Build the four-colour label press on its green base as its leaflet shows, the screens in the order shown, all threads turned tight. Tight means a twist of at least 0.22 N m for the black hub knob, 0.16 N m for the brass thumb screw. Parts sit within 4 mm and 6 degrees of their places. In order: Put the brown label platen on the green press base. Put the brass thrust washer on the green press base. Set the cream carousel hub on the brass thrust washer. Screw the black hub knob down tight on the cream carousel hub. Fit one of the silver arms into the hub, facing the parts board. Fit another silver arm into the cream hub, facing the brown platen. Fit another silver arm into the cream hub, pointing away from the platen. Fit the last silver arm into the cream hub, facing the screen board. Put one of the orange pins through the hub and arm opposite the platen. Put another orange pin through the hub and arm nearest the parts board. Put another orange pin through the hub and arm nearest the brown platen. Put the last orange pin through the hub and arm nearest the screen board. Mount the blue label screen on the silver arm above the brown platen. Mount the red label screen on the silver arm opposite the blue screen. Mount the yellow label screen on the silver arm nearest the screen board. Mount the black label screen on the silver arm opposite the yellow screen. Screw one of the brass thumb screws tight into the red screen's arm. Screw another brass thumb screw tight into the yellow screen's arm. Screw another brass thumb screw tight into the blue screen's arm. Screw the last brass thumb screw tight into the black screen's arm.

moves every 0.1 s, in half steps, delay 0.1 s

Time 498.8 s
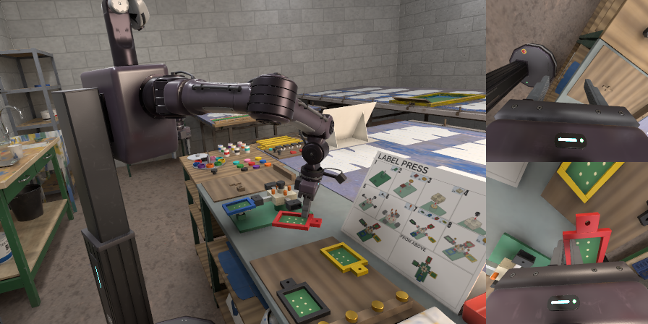C517 R542616474485598509453501412011e514517413 L419593599500600500570500571070e350501608

R561466583500594498500
R559470587500596498500
R556474590500598500500
R552478592500596500500e530500577
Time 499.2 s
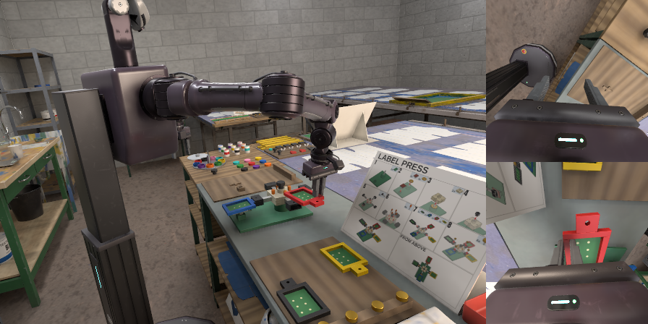C517 R558608496497599516404501473011e522517427 L419593599500600500570500571070e350502608

R550482593500596498500e530500589
R548486595498598498500e526506604
R542496596498598498500e519510616
R536506596500598498500
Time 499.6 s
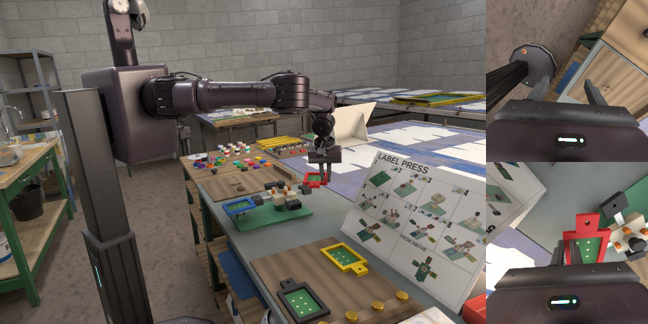C517 R569605517509599513411502546011e528518449 L419593599500600500570500571070e350502608

R532522595500594498500
R525544586498584500500e479526657
R514566560500560500500
R508574533500534498500
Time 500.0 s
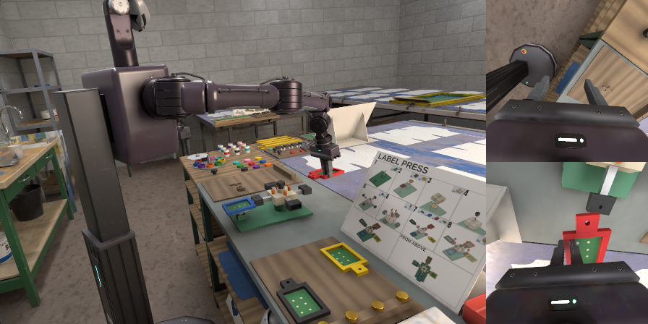C517 R575611535514599505454503589011e526522472 L419593599500600500570500571070e350502608

R501566508500516498500
R500542498
R499520492
hold
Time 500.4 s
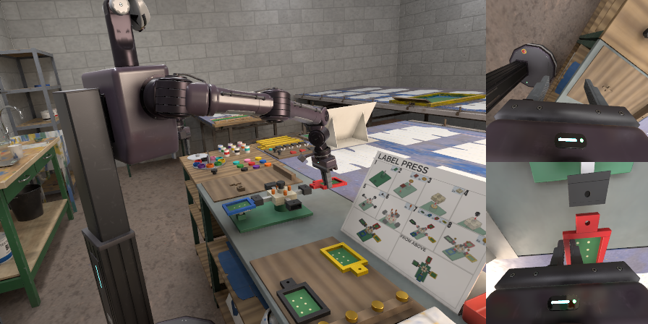C517 R577624541516599502469503595011e521530485 L419593599500600500570500571070e350502608

hold
R497500496
hold
hold
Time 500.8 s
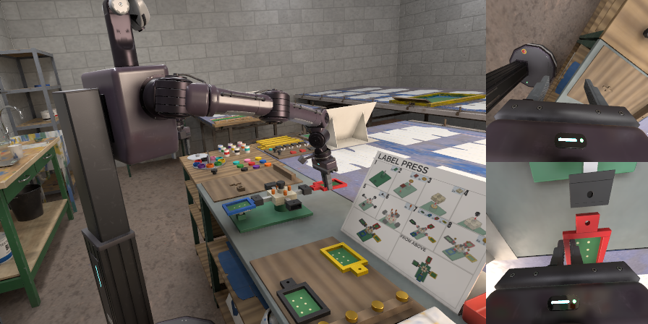C517 R577625540516599502469503595011e521531485 L419593599500600500570500571070e350502608

R497498494
hold
R497498494
hold
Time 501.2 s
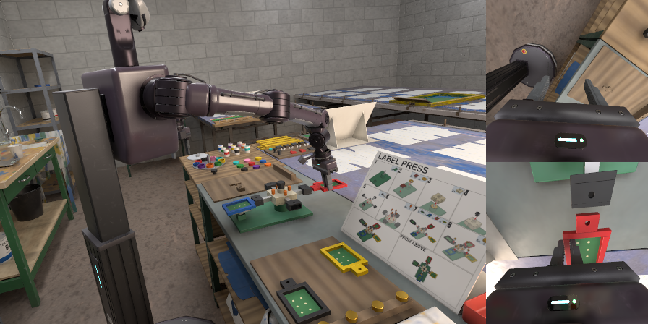C517 R577625540516599502469503595011e521531485 L419593599500600500570500571070e350502608

hold
hold
R492498497504500503500
R486498496508500503500
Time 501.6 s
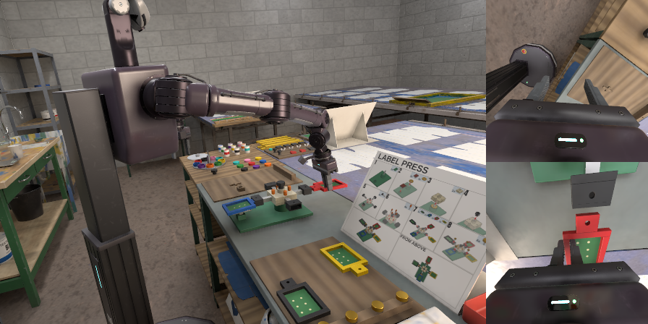C517 R576625540516599502469503595011e521531484 L419593599500600500570500571070e350502608

R485498494
R485498492
R481498491
R475498491
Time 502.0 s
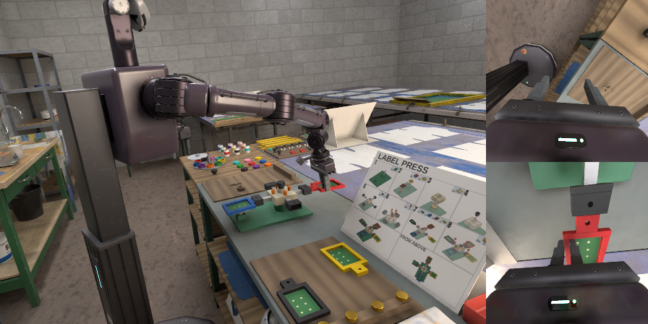C517 R574626539515599505469499595011e523531479 L419593599500600500570500571070e350502608

R471498490
R471496488
R477496489
R485498494
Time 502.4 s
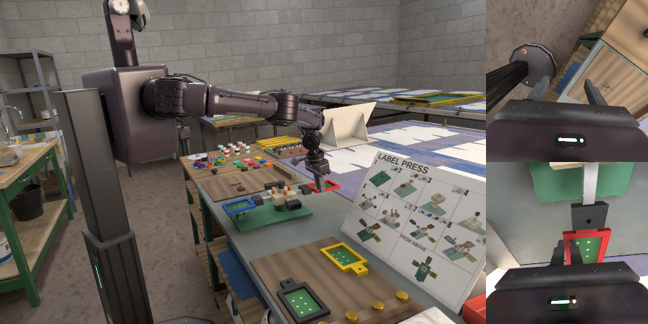C517 R567625537515599505469499595011e525530471 L419593599500600500570500571070e350502608

R493498495
R494498497
hold
hold
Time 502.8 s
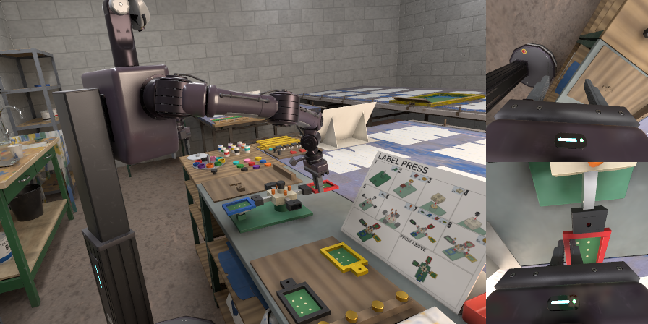C517 R567625537515599505469500595011e525530471 L419593599500600500570500571070e350502608

R496498497500500500513
hold
hold
hold
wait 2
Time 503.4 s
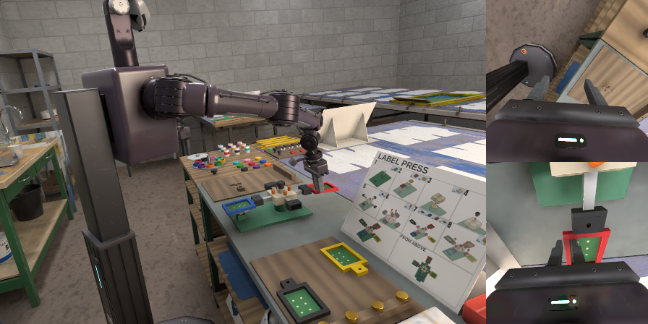C517 R567625537515599505469500595024e525530471 L419593599500600500570500571070e350502608

R498496498
R498484498
R501468492500496500500
R502450468500484502500
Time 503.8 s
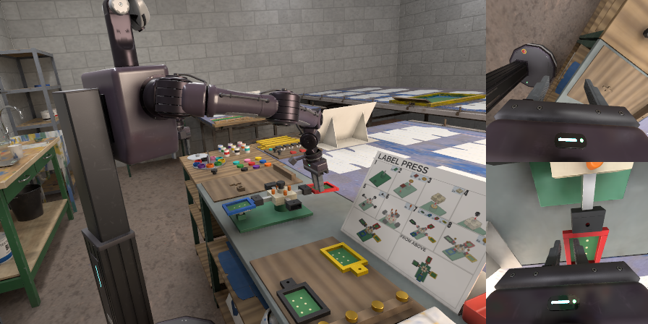C517 R567623537515599505469500595024e525530470 L419593599500600500570500571070e350502608

R502440438499470504500
R504450408497458504500
R505468386497448504503
R506480378497442506500e493474402
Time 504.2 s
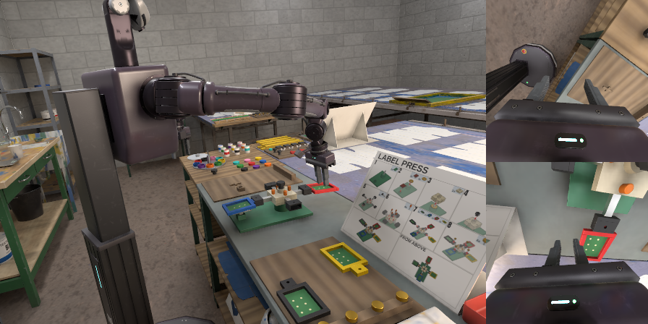C517 R568612521511599507445500584024e528524456 L419593599500600500570500571070e350502608

R506490378495442505500e487478416
R506496380496442503500e484484425
R504502379494442503500
R504508377494442503500
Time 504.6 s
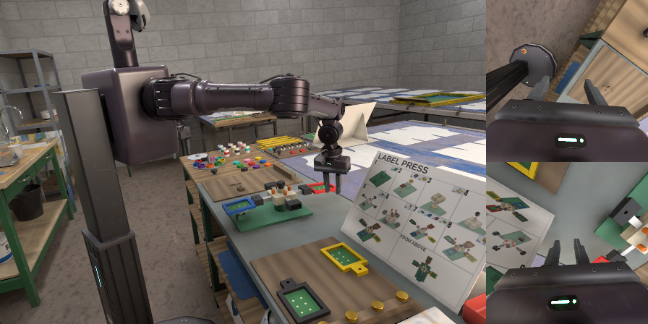C517 R569611491504600507412500547027e524518430 L419593599500600500570500571070e350502608

R506512378494442501500
R508516380494442501500
R506522380494442501500
R506532382494442499500
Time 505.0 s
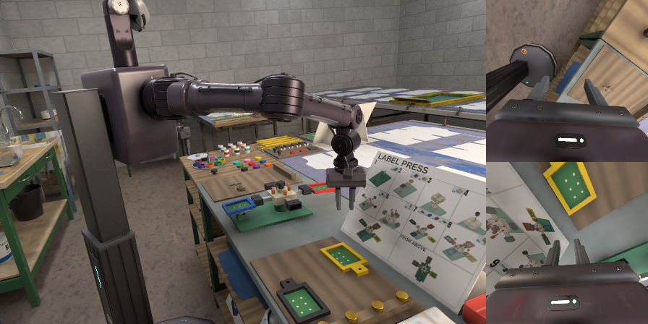C517 R571615464500600504400500504027e518518418 L419593599500600500570500571070e350502608

R507542388494446499500
R505554406496454499500
R503562432496466497500
R501554462498482498500
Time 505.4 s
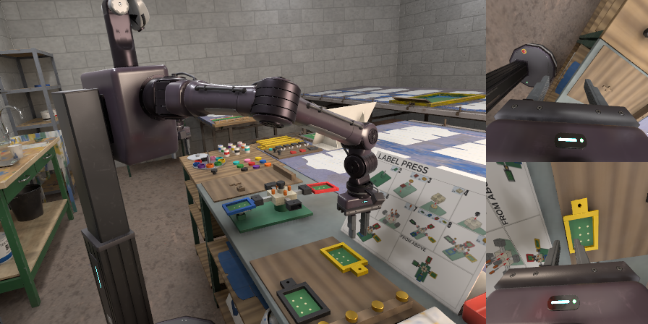C517 R573625444499600501404499472027e515519414 L419593599500600500570500571070e350502608

R497536490
R498516502
hold
hold
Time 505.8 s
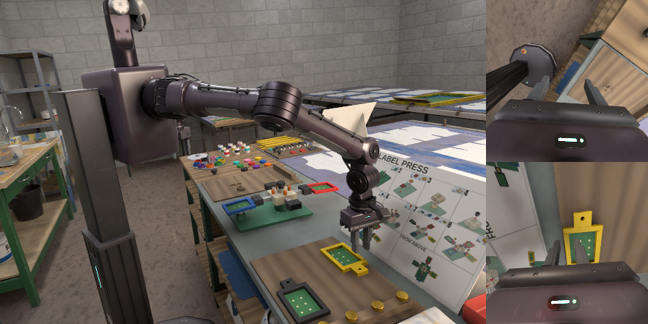C517 R573632442500600501406500467027e516521416 L419593599500600500570500571070e350502608

hold
hold
R498498500
R498498502
R497498504
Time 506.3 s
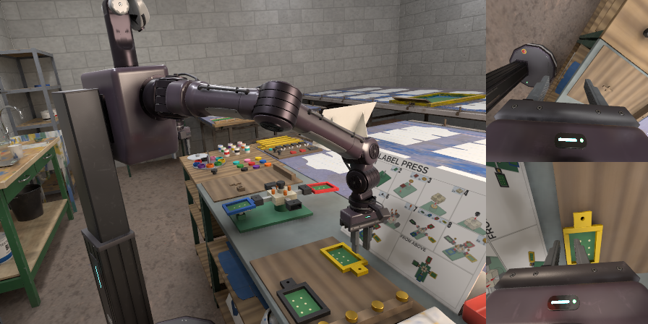C517 R573632442500600501405500467027e516521416 L419593599500600500570500571070e350502608

hold
hold
hold
R498508500498498500500
R498522502
